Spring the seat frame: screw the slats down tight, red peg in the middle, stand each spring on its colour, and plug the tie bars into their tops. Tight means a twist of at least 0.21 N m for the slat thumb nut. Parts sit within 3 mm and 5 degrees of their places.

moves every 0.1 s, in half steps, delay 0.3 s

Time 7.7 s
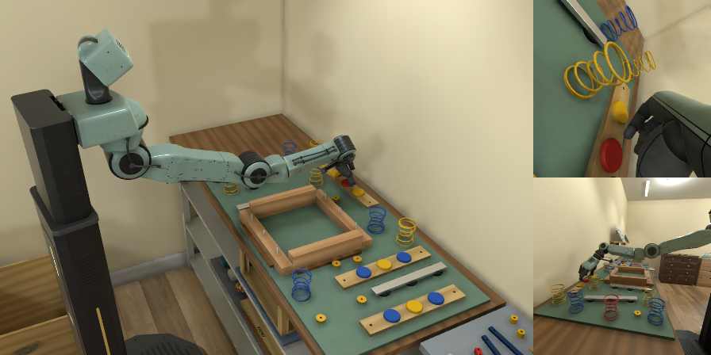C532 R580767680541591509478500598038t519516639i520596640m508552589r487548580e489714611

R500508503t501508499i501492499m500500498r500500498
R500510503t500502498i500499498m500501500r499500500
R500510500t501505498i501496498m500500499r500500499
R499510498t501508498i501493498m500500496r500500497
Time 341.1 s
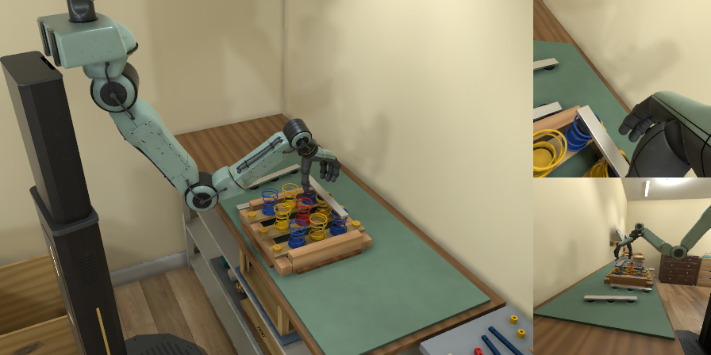C532 R540729620501600499563500578078t519508649i527605650m505605650r483606645e450716581

R455500543499464498500
R455500543499464498500
R456502541500464497500
R456504544500464497500
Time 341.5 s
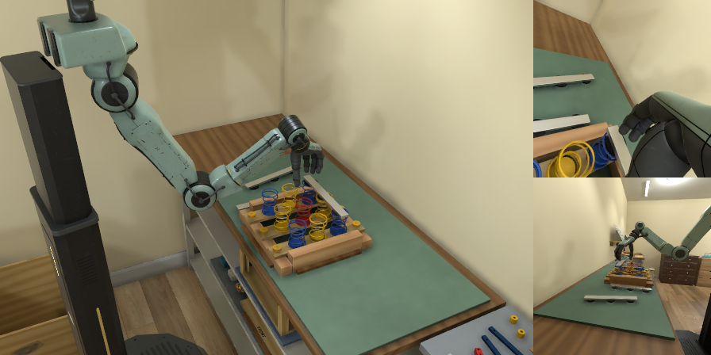C532 R530730630504600498538500593078t519508649i527605650m505605650r483606645e449716584

R456506544500464497500
R455508543500462497500
R456514541500464497500
R456520541500464497500
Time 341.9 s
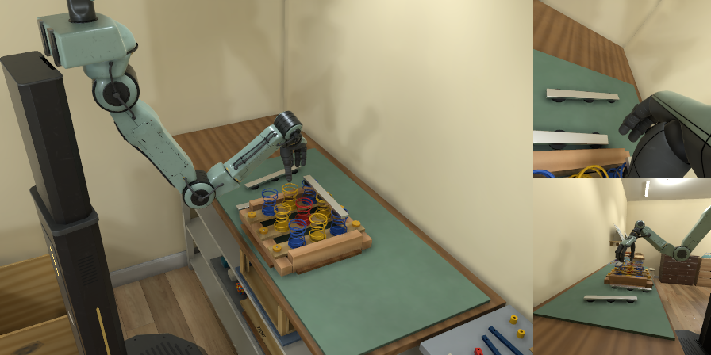C532 R520730639507600499511500599078t519508649i527605650m505605650r483606645e447717587

R456528541500464497500
R456540541502464499500
R460564536502468499500
R466584531502472499500
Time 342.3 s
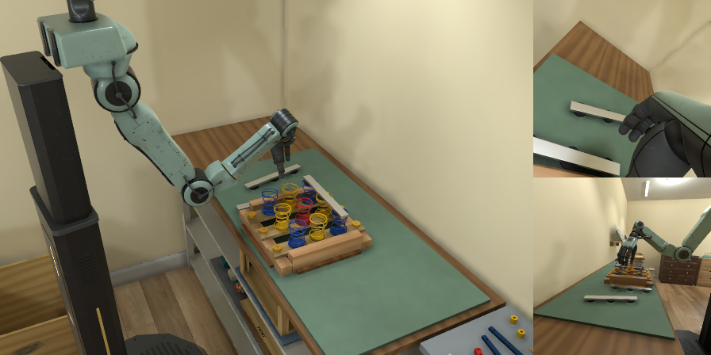C532 R510734649510599502482500598078t519508649i527605650m505605650r483606645e445717590

R479592519502482499500
R492590506
R498574501
R499554498
